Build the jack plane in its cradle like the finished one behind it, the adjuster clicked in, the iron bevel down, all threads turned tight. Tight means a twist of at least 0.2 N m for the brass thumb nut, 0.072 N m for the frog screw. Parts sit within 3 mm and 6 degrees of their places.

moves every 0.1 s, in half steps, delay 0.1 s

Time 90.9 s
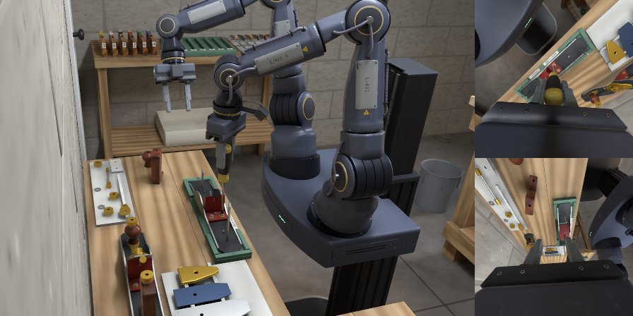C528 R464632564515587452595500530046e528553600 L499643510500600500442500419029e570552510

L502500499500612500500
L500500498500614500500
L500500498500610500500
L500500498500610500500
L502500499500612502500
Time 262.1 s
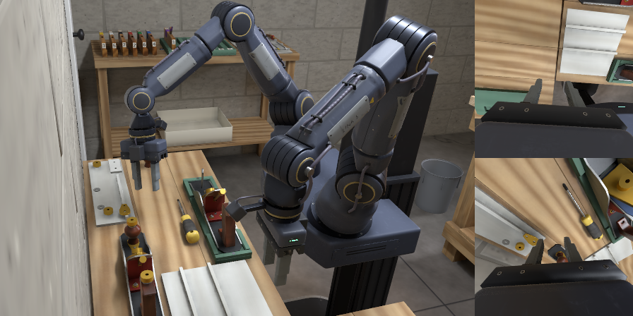C528 R447669516509597477595485474041e498569563 L523649419499600500470500595047e576553464

R449528490525434518500
R468526497524440514500
R486516499516460510500
R498506501
hold
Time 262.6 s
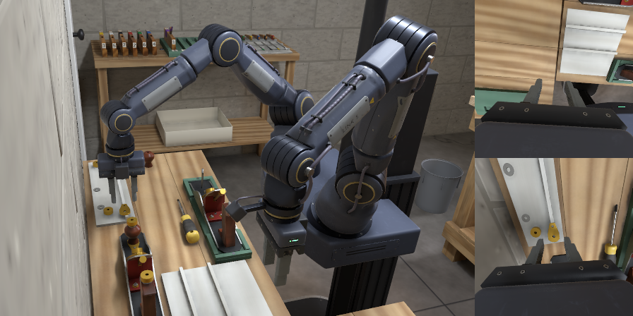C528 R434675513501600500597499526041e493580551 L523649419499600500470500595047e576553464

hold
R502514500498502500494
R502528499500502500492
R502532500
R502526500
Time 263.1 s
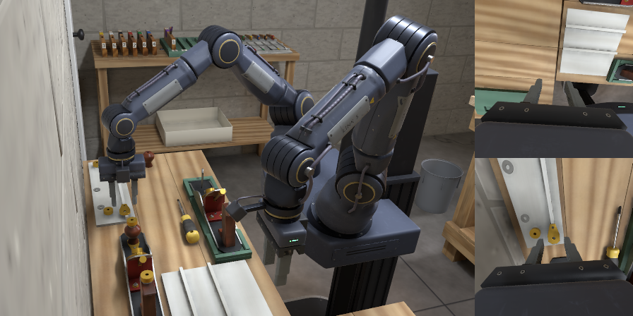C528 R435678513500600500597500526041e492581550 L523649419499600500470500595047e576553464

R501522502
R503518503
R501510502
hold
hold
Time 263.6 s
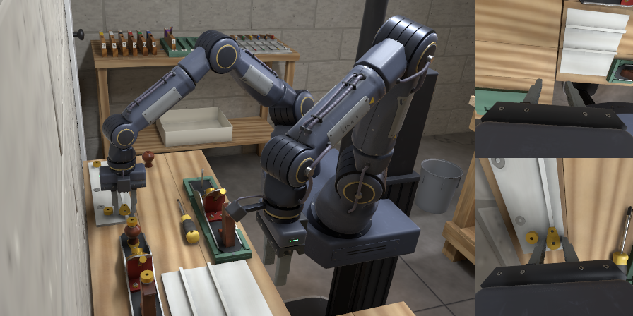C528 R435684513500600500597500526033e491583548 L523649419499600500470500595047e576553464

R501498502498500500467
hold
hold
hold
hold
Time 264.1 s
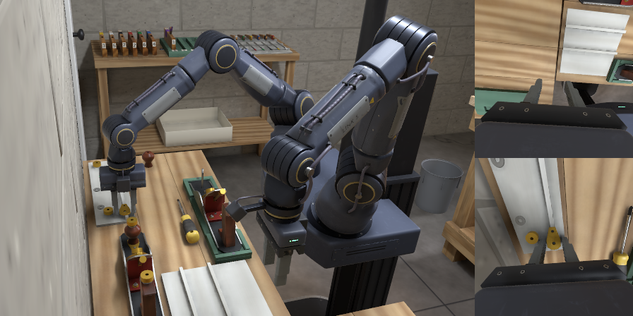C528 R435684513500600500597500526028e491583549 L523649419499600500470500595047e576553464

hold
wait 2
R503476503500498500500
R507454506500490500500
R512454509500464500500
R521470515500438500500
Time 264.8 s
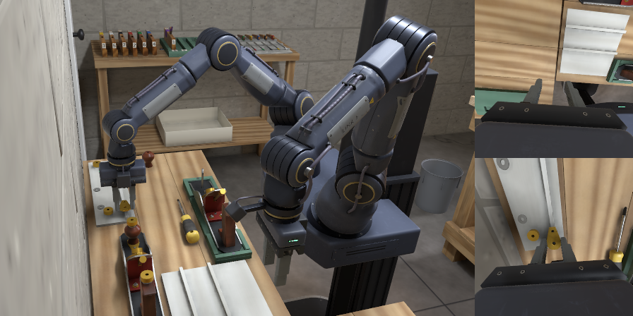C528 R435679513500600500596500529027e492581550 L523649419499600500470500595047e576553464

R528476521500422500500
R535476527500422500500
R542476530500420500500
R548476534500420500500
R551476537500420500500
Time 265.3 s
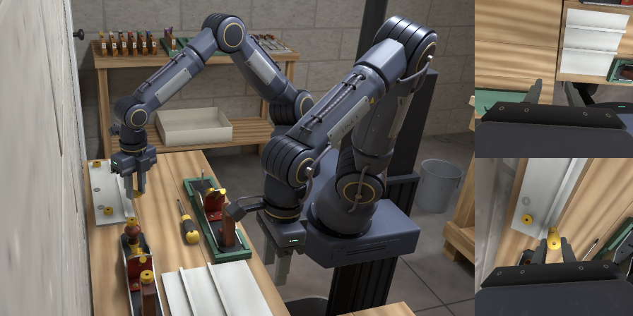C528 R442673518500600500560500580027e495573560 L523649419499600500470500595047e576553464

R554474539500418500500
R558474542500418500500
R560474543500420500500
R562474543502420499500
R562476543502420499500
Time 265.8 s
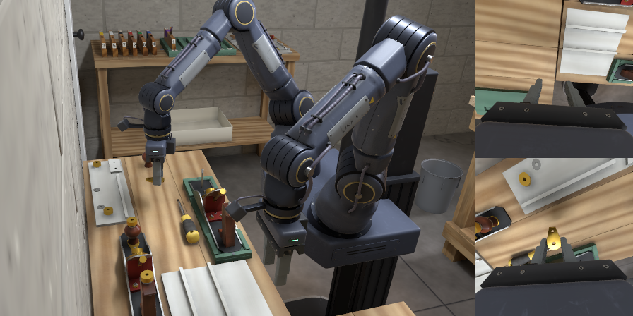C528 R456666528499600499492501600027e501563575 L523649419499600500470500595047e576553464

R560478543500420498500
R558478542500420500500
R554478539500420500500
R553480537500420500500
R548484534500422498500
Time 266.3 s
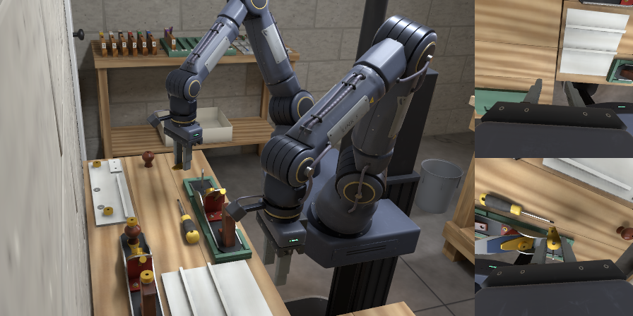C528 R471661538499600500427500569027e510558590 L523648419499600500470500595047e576553464

R542486530502422499500
R535488525502422500500
R528490521500420500500
R521492515500420500500
R514494509500426500500
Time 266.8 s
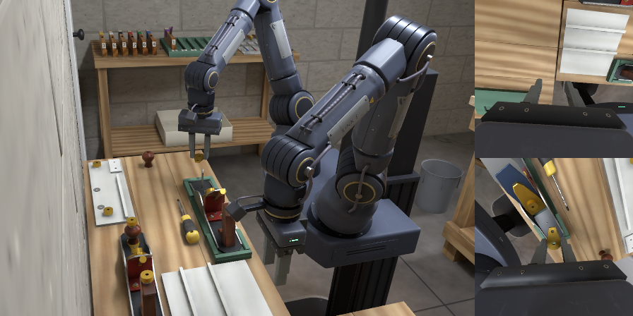C528 R481657546500600500400500504027e518556600 L523648419499600500470500595047e576553464

R507496504500452500500
R503498503500482500500
hold
hold
R502520500
